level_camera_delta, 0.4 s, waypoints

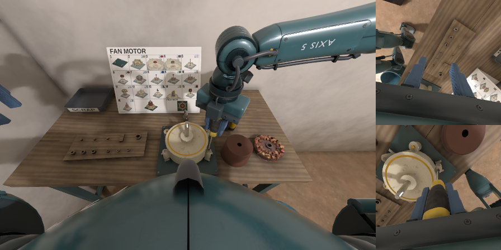R 77 300 241, -1 100 0, 83 1 -56, 29. L -388 196 205, 0 100 0, -34 0 94, 44. Base. Head 0 50. Camera 492, 0 77 64, 100 0 0

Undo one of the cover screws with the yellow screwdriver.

R501503498500391500471 L500500500 B500500500
